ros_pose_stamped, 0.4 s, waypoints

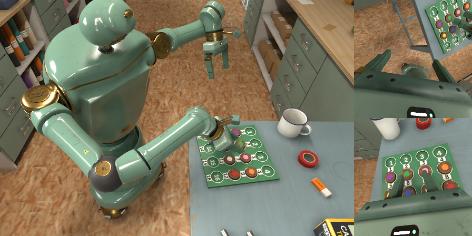R 615 148 51, 45 56 -69, 78 -63 0, 48. L 392 336 152, 36 -11 -92, 8 -99 15, 110. Camera 792 -361 709, -46 51 -73, 74 67 0
right_pose: {position: {x: 0.6146, y: 0.1482, z: 0.0513}, orientation: {x: -0.829, y: -0.398, z: -0.354, w: 0.170}}
right_gripper: {position: 0.0477}
left_pose: {position: {x: 0.3916, y: 0.3356, z: 0.1523}, orientation: {x: 0.979, y: 0.054, z: 0.182, w: 0.067}}
left_gripper: {position: 0.1100}

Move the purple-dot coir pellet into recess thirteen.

right_pose: {position: {x: 0.5708, y: 0.2210, z: 0.0396}, orientation: {x: -0.803, y: -0.454, z: -0.336, w: 0.191}}
left_pose: {position: {x: 0.3916, y: 0.3356, z: 0.1524}, orientation: {x: 0.979, y: 0.054, z: 0.183, w: 0.067}}
